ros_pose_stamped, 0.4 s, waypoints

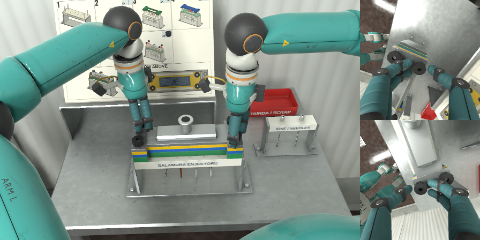R 417 -107 190, -1 1 -100, 79 -62 -1, 31, tips 0 -25 145, 12 23 146, -12 24 146. L 546 75 191, 0 0 -100, 100 1 0, 31, tips 0 24 145, 12 -23 147, -12 -24 147. Base. Camera -24 165 692, 71 -24 -66, -36 -93 -5
right_pose: {position: {x: 0.4172, y: -0.1075, z: 0.1904}, orientation: {x: -0.899, y: -0.438, z: 0.001, w: 0.004}}
right_gripper: {position: 0.0310}
right_thumb: {thumb_x: 0.0000, thumb_y: -0.0245, thumb_z: 0.1454}
right_index: {index_x: 0.0115, index_y: 0.0235, index_z: 0.1464}
right_middle: {middle_x: -0.0115, middle_y: 0.0236, middle_z: 0.1464}
left_pose: {position: {x: 0.5464, y: 0.0753, z: 0.1909}, orientation: {x: -0.704, y: -0.710, z: 0.000, w: 0.001}}
left_gripper: {position: 0.0308}
left_thumb: {thumb_x: 0.0000, thumb_y: 0.0244, thumb_z: 0.1451}
left_index: {index_x: 0.0115, index_y: -0.0233, index_z: 0.1470}
left_middle: {middle_x: -0.0115, middle_y: -0.0238, middle_z: 0.1468}
base: {forward: 0.0000, left: 0.0000, turn_left: 0.000}

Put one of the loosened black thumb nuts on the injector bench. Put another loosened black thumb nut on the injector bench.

right_pose: {position: {x: 0.4181, y: -0.1065, z: 0.1915}, orientation: {x: -1.000, y: -0.008, z: 0.003, w: 0.005}}
right_gripper: {position: 0.0313}
right_thumb: {thumb_x: 0.0000, thumb_y: -0.0246, thumb_z: 0.1457}
right_index: {index_x: 0.0115, index_y: 0.0233, index_z: 0.1468}
right_middle: {middle_x: -0.0115, middle_y: 0.0242, middle_z: 0.1465}
left_pose: {position: {x: 0.5455, y: 0.0745, z: 0.1909}, orientation: {x: -0.941, y: -0.340, z: 0.001, w: 0.001}}
left_gripper: {position: 0.0315}
left_index: {index_x: 0.0115, index_y: -0.0232, index_z: 0.1470}
left_middle: {middle_x: -0.0115, middle_y: -0.0231, middle_z: 0.1468}
base: {forward: 0.0002, left: -0.0004, turn_left: 0.001}
